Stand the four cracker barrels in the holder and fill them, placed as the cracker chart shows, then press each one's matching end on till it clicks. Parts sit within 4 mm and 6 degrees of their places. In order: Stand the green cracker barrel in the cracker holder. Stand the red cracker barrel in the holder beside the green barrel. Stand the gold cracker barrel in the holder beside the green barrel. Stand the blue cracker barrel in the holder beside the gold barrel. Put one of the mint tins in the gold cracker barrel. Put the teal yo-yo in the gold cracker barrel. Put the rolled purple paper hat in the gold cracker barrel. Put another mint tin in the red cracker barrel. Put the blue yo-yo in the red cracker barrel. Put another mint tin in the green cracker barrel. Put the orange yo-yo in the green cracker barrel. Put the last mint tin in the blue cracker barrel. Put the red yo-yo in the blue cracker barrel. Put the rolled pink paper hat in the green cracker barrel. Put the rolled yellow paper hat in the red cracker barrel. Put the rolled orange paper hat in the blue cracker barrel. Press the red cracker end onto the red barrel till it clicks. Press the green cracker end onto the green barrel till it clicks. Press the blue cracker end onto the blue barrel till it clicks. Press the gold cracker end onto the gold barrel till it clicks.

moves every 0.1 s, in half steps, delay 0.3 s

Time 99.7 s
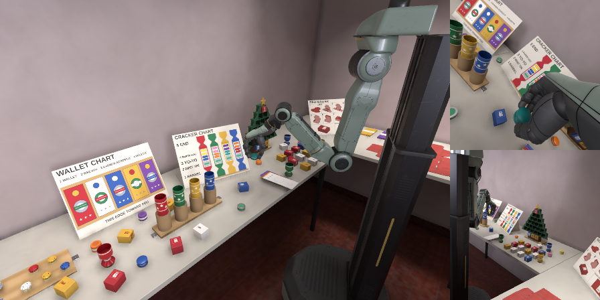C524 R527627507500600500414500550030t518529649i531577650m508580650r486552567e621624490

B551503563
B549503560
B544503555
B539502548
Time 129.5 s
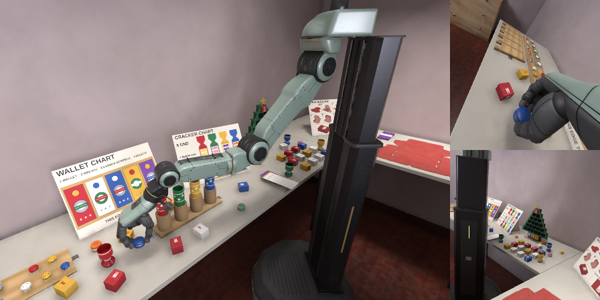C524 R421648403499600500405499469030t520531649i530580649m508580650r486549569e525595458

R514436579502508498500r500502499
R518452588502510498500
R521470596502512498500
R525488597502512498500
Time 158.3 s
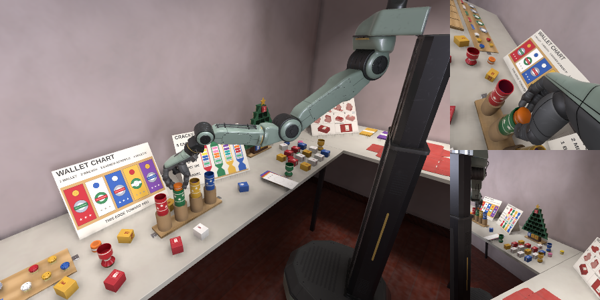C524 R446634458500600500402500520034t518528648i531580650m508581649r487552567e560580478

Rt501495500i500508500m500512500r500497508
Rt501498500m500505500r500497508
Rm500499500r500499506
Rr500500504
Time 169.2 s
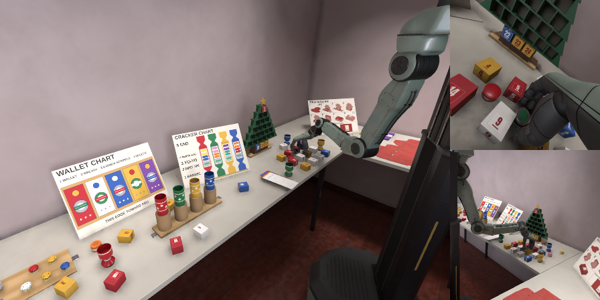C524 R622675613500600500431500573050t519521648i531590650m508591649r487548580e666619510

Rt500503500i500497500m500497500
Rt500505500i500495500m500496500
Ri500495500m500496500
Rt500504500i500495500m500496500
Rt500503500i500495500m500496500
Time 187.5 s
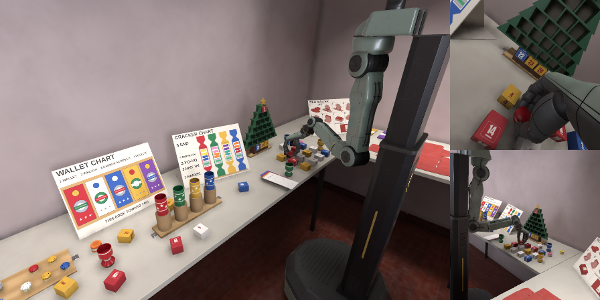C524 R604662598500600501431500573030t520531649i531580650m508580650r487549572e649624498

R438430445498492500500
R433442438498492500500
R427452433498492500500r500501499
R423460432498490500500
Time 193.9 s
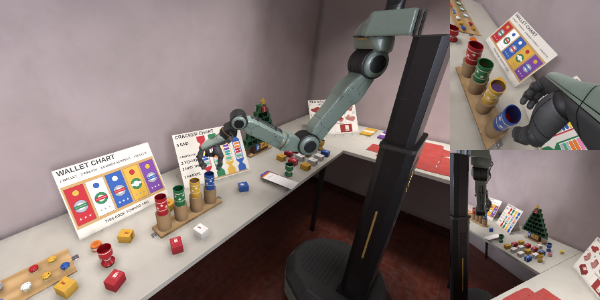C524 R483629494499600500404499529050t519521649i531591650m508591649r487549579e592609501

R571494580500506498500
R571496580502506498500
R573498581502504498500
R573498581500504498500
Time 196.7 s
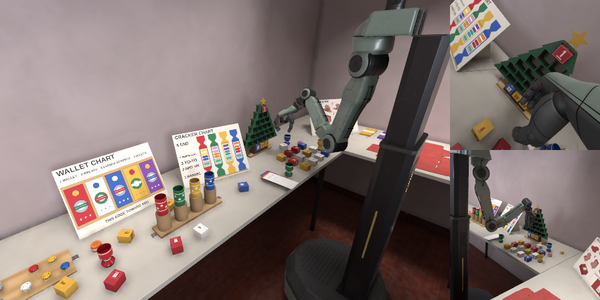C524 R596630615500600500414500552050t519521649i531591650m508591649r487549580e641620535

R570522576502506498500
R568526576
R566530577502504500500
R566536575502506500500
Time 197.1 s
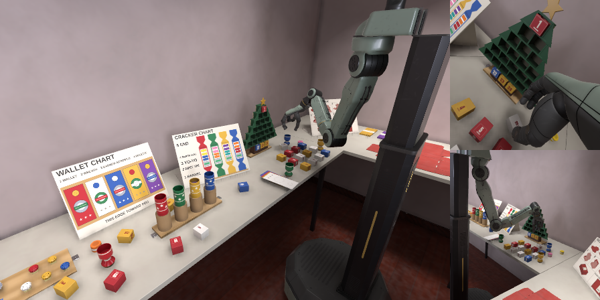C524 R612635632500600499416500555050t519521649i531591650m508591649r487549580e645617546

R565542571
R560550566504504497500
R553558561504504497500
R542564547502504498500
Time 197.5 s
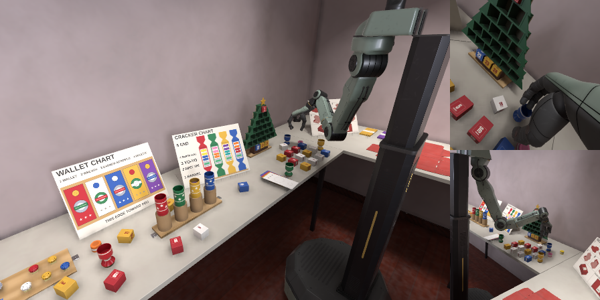C524 R627642648499600499418500557050t519521649i531591650m508591649r487549580e650612556

R529564533
R516556519
R505544507
R500524500
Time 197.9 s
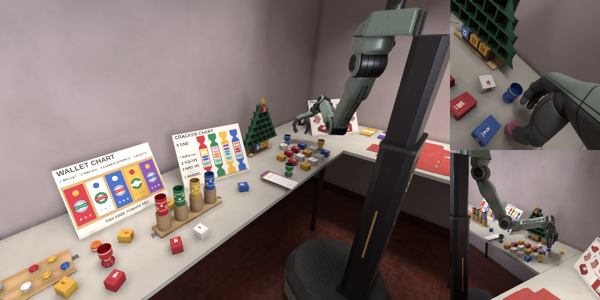C524 R638655660500600498419501559050t519521649i531591650m508591649r487549580e654608563

hold
R498500500
hold
R498502500
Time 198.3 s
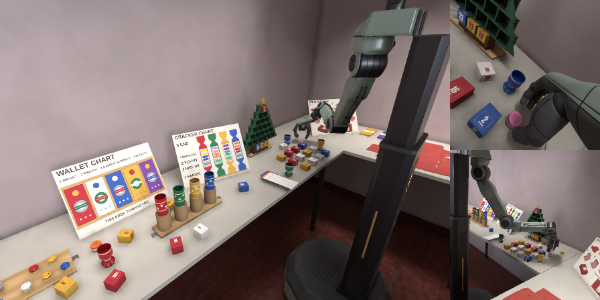C524 R640663662501600499420501559050t519521649i531591650m508591649r487549580e654608563

R495514503
R493530504
R495540503502500502500
R498542500
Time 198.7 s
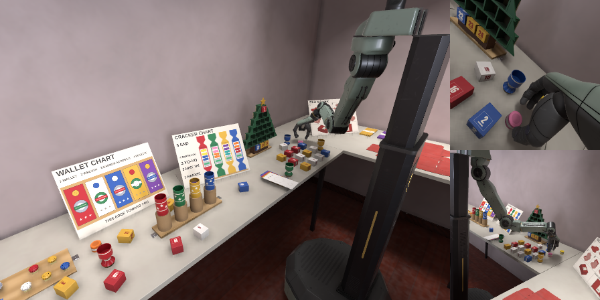C524 R639664662501600499420501559050t519521649i531591650m508591649r487549580e654607563

R500536500
R500524500
R500512500
hold
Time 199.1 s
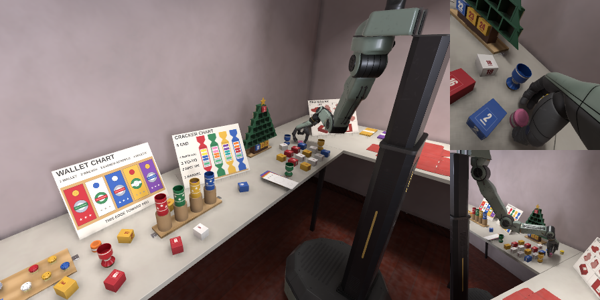C524 R639673663500600500420500559050t519521649i531591650m508591649r487549580e654607564

hold
hold
Rt500503500i500495500m500497500
Rt500505500i500494500m500496500
Ri500494500m500496500
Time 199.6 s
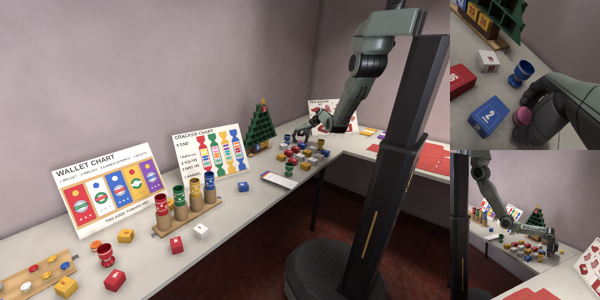C524 R639675663500600500420500559050t519521649i531591650m508591649r487549580e654607564

Rt500504500i500494500m500496500
Rt500504500i500494500m500496500
Rt500504500i500494500m500496500
Rt500504500i500493499m500496500
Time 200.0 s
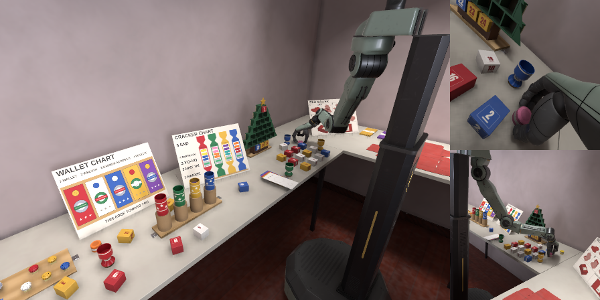C524 R639675663500600500420500559039t520526649i531583650m508586649r487549580e654607564

Rt500499500i500499499m500496500
Rm500496501
Rm500496501
Rt500504500m500500499
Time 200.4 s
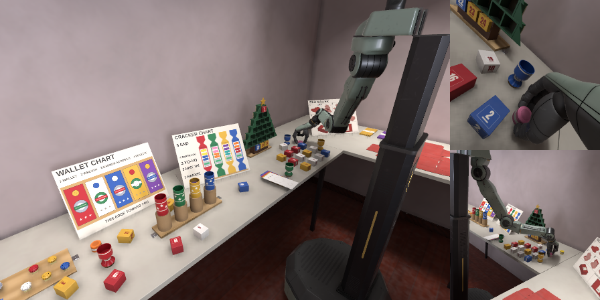C524 R639674663500600501420500559033t519527649i531579650m508580650r487549580e654607564

Rt501508499i499497500m500499499r500500499
Rt501512498i499496499m500497498r500500496
Rt500508498
R500488498i500495499r500500496
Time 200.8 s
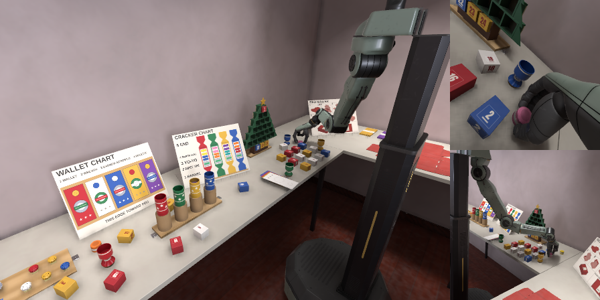C524 R639674663500600501420500559032t519528649i531579650m508580650r487549579e654607564

R498464498r500500497
R492438491r500500497
R482420481t501508499m499496499r500501497
R469416465498496500500t501510499i499495499m499495499r500501497
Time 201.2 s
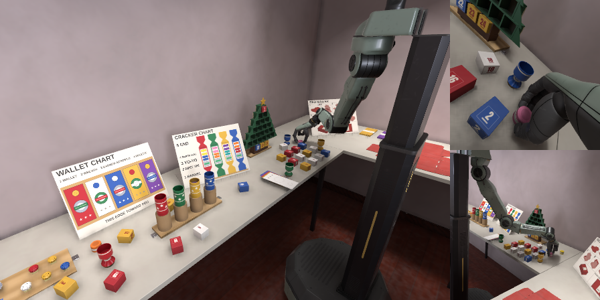C524 R639671663500600501420500560031t519529648i531578650m509579650r487549574e654608563

R456420452498494500500r500501497
R447432441498494500500t502511498i499494499r500501497
R440442434498494500500
R435450431498494500500r500501498
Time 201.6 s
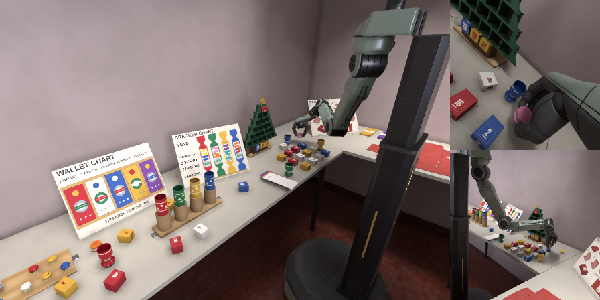C524 R632653656500600501418499558030t519529649i531578650m508578650r487550570e651611557

R433456428498492500500t501510498r500501499
R430462424496492501500
R429468422496492501500
R429472422498492500500
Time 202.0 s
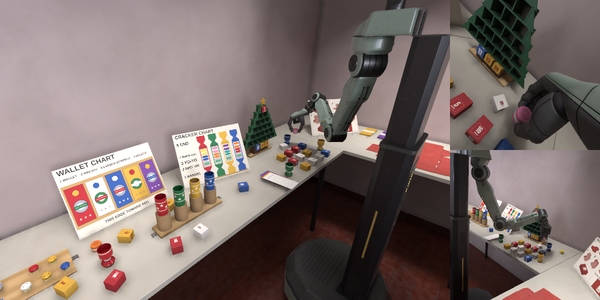C524 R618641641501600502416500554030t519530649i531579650m508578650r487551568e646616548

R428474423498492502500
R428476423498492502500
R428480423498492500500
R427482421498492500500
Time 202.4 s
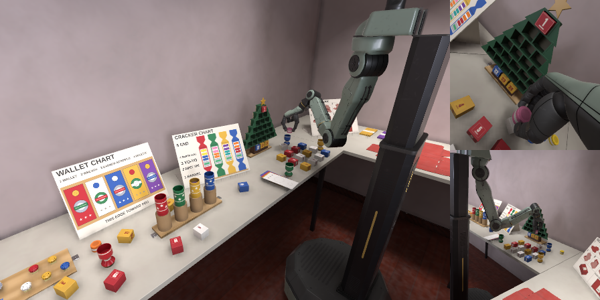C524 R602634624500600501413500549030t519530649i531578650m508578650r487551567e642619539

R427482421498492500500
R427484421498490500500
R429486420498490502500
R429488422498492502500
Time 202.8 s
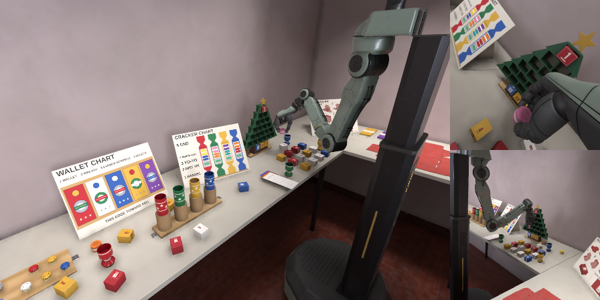C524 R586630607501600501410500544030t519530649i531578650m508578650r487551567e638621531

R427488421498492502500
R427488421498492500500
R428490423498492500500
R428492423498492502500
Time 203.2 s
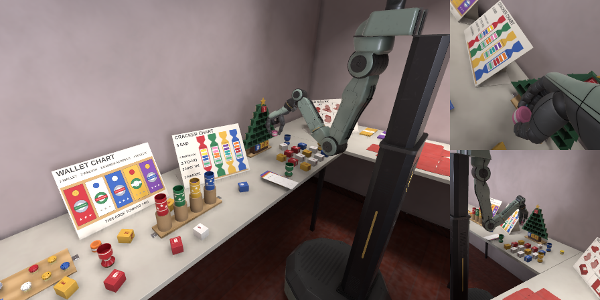C524 R570627590500600501408500538030t519530649i531578650m508578650r487551567e636622525

R427492421498492502500
R429492420498492502500i498493498
R427492421498492502500
R428494423498492502500
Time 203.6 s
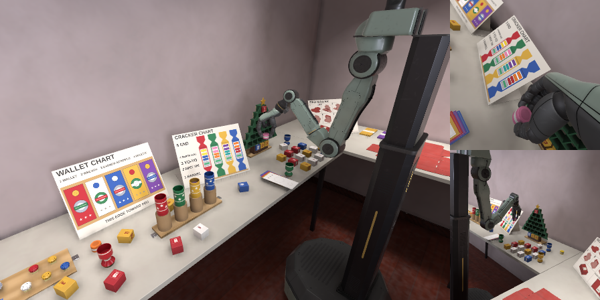C524 R553625573501600501406500533030t519530649i531578650m508578650r487551567e632622522

R428494423498492500500
R427496421500492500500
R427496421500492502500
R427496421498492502500
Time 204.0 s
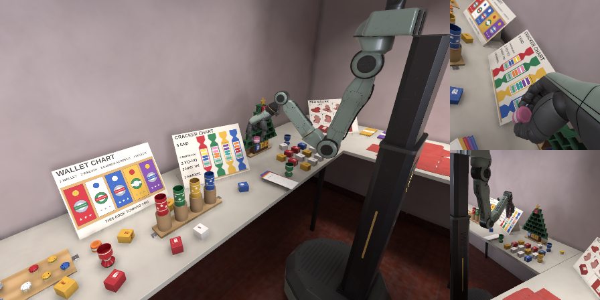C524 R537624555501600500404501527030t519529649i531578650m508578650r487551567e625621520

R428496423498492502500
R428496423498492502500
R427498421498492502500
R427498421500492502500
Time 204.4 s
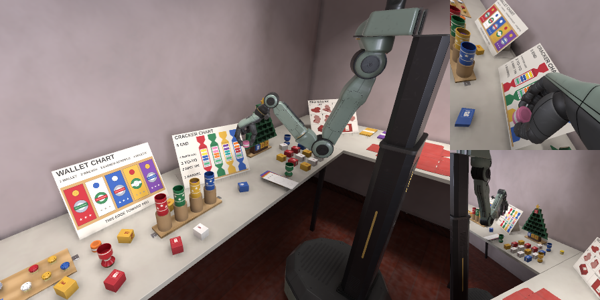C524 R520623538501600500402500522030t519529649i531578650m508578650r487551567e615619517

R427498421500492502500
R428498423498492500500
R428498423498492500500
R428500423498492502500
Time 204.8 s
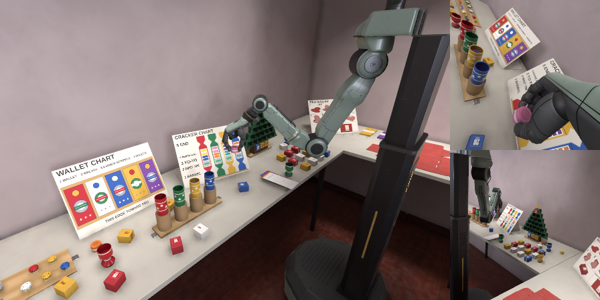C524 R504622521501600501401500516030t519529649i531578650m508578650r487551567e604615513

R428500423498492502500t500510498m501496498
R428500423500492502500
R428500423500492502500
R428502423498492502500
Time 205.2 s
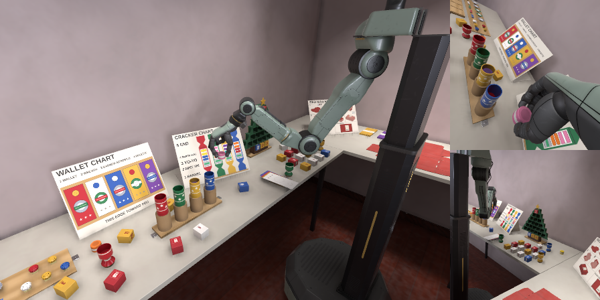C524 R488622503501600500400501510030t519529649i531578650m508578650r487551567e592608507

R426502423499492504500
R426502423499492504500
R428504423498494502500
R431506428498494502500
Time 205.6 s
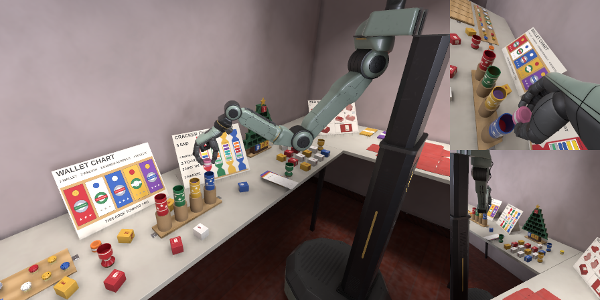C524 R471623486501600500400501504030t518529649i531578650m509579649r487551567e580599499

R438508437500494502500
R444508444499494504500
R451510451499494504500
R457512458498496502500
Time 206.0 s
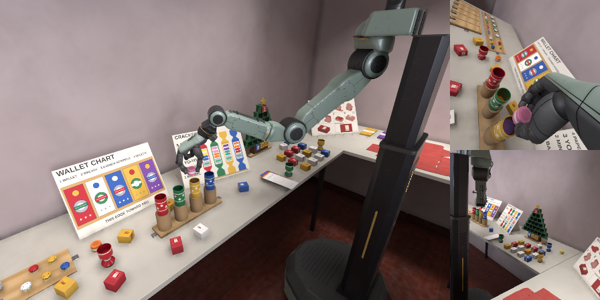C524 R456624470502600500400502499030t518529649i531578650m509579649r487551567e568585492

R467518470498498502500
R480524484
R491520496
hold
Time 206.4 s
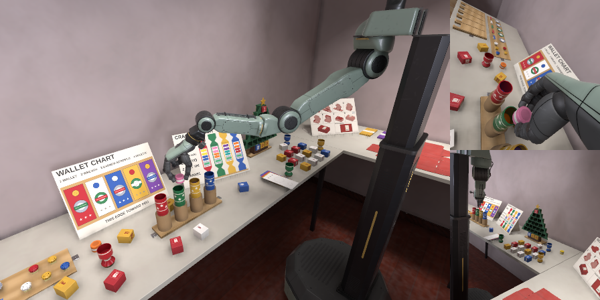C524 R447627459501600500400501495030t518529649i531578650m509579649r487551567e560572487

Rt502508499i499494498m500497499
Rt502507499i499495498
hold
R500502502500498500500
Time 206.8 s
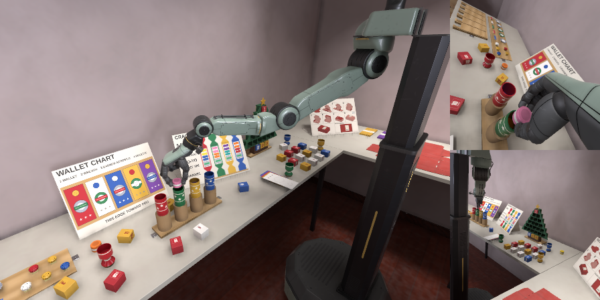C524 R445630459500600500400500495030t518529649i530578650m509579649r487551567e559570486

R500502500
R502502498
R503504495500498500500
R504510497
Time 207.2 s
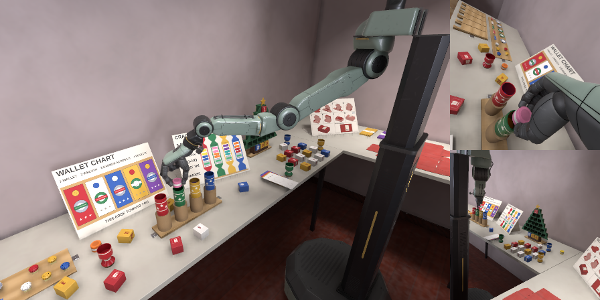C524 R445630459500600500400500494030t519529649i530578649m509578649r487551567e559570486

R502516500
R500518500
R500516500
hold
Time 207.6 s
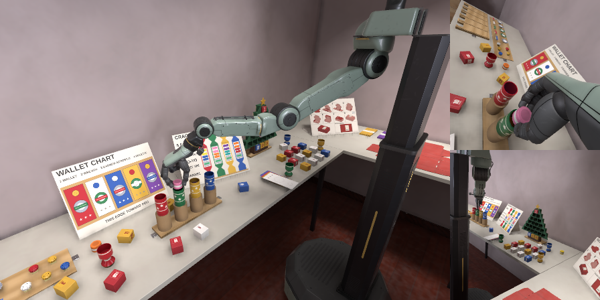C524 R446632458500600500400500493030t519529649i530578649m509578649r487551567e559571486

hold
Rt501507499i500496499m500498500
Rt500503500i500498500m500499500
Rt500499500i499500500m500500499
Ri499501500m500501500
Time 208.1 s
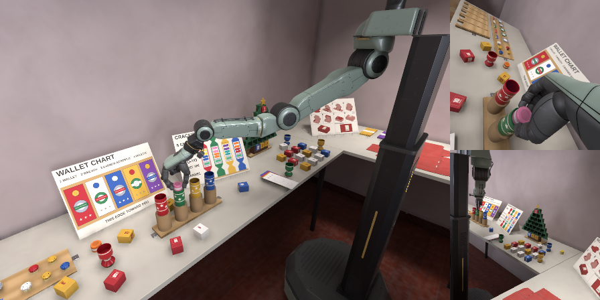C524 R446634458500600500400500493030t519528649i530578649m508578649r487551567e559570486

Ri500501500
Rt501500500i500501500m500502501
Rt500499500i500502500m500503501
Rt500495500i500506500m500508501r500499502
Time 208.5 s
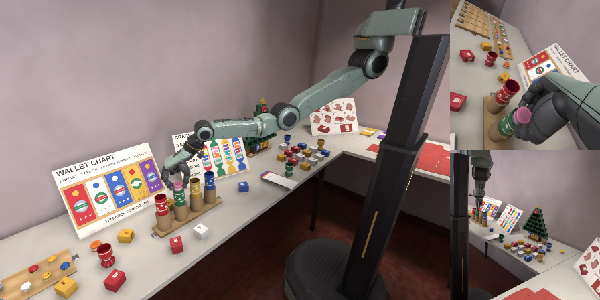C524 R446634458500600500400500493033t519526649i530579650m508579649r487551567e559570486

Rt500493499i500510500m500513500r500498506
Rt500496499m500514500r500499506
Rm500506500r500499507
Rm500500501r500499506
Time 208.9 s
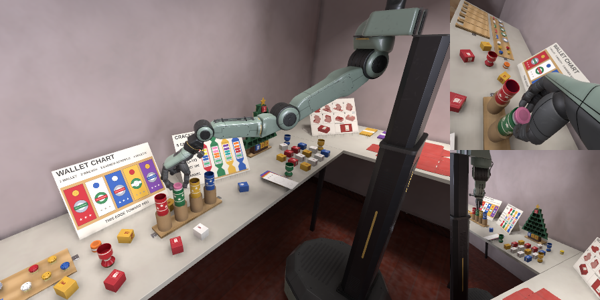C524 R446634458500600500400500493041t519523649i530584650m508584649r487551569e559570486

Rm500497500r500499505
Rt501501500m500498500
R500498500
R500482502
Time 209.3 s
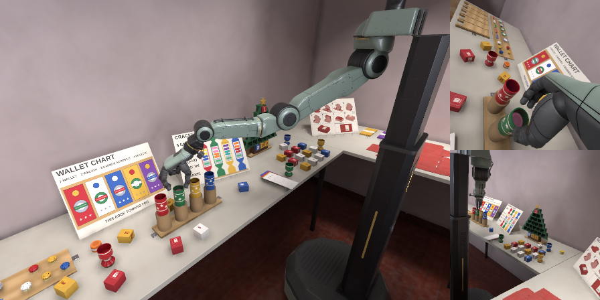C524 R446634458500600500400500493051t519521648i530590650m508592650r487549578e559570486

R501458504
R503434516500502502500
R504418532500504502500
R511420555500506502500
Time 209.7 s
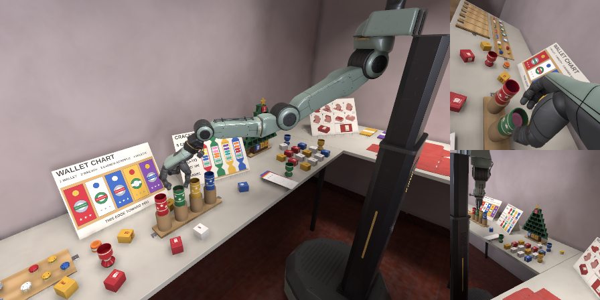C524 R446632458500600500400500493050t520522648i530590650m508591650r487548579e559571486

R517432574500508502500
R526452589502510502500
R533466595502512502500
R540480598502514502500
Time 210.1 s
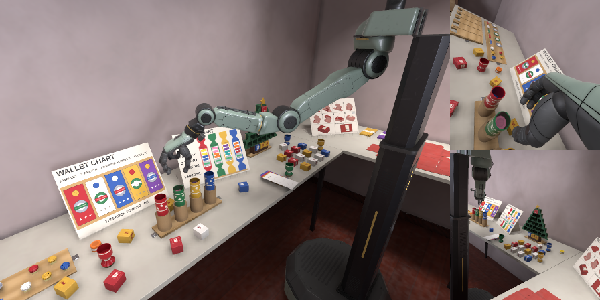C524 R448615467497600500400497497050t520522648i530590650m508591650r487548579e562578491

R544488599503514504500
R548494597503516504500
R550496596502518502500
R546492599504520499500
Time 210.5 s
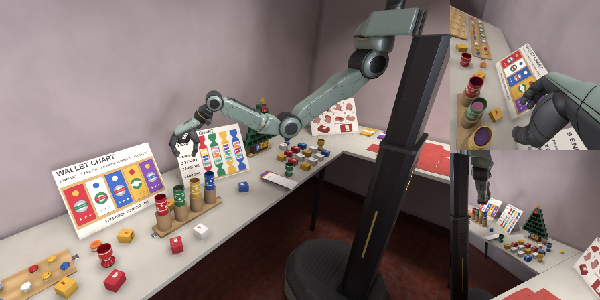C524 R456608488494600501400494507050t520522648i530590650m508591650r487548579e569588500

R542490600504520499500
R538486598502520498500
R534484601501522496500
R532482602503524495500
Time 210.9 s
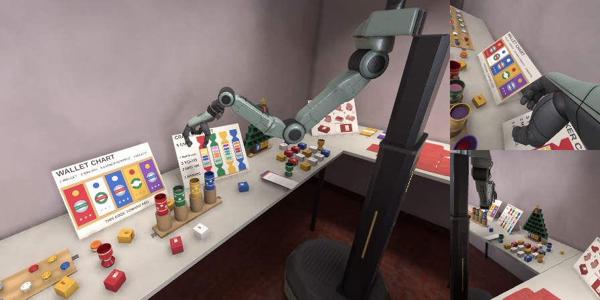C524 R466606509492600504402491520050t520522648i530590650m508591650r487548579e576596508

R532482602503524495500
R534482601501522496500
R534484601499522496500
R534488601499522496500
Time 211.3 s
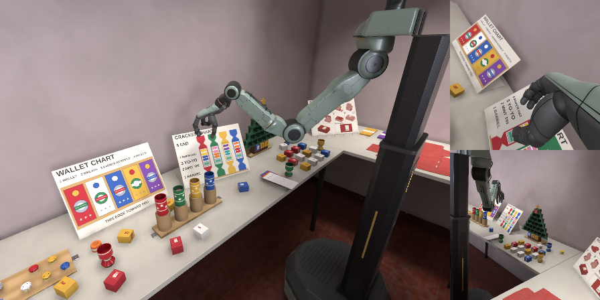C524 R474602531495600506407493536050t520522648i530590650m508591650r487548579e577597515

R536490601501522496500
R536492601501520496500
R536494601499520496500
R536494601497520496500
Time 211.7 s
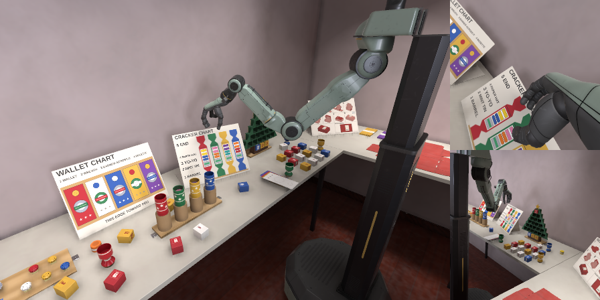C524 R483599553498600506414495551050t520522648i530590650m508591650r487548579e578596525

R538496600497518496500
R538498600499518496500
R540498598499518496500
R542498598498516498500
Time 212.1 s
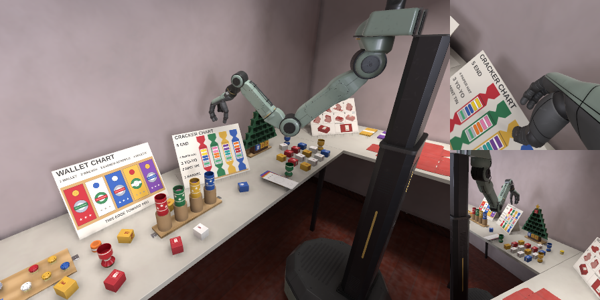C524 R491598575501600504423498564050t520522648i530590650m508591650r487548579e580595535

R542498598498516498500
R530498567500512498500
R511498526500504498500
hold
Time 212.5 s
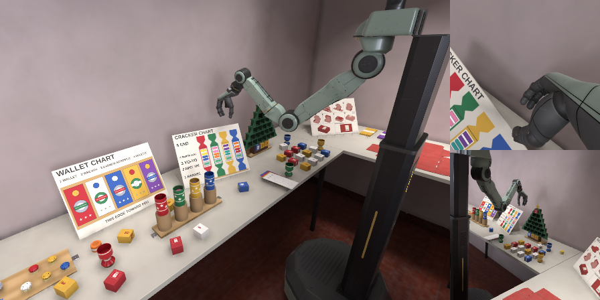C524 R501598597504600501432502573050t520522648i530590650m508591650r487548579e582592546

hold
hold
hold
hold
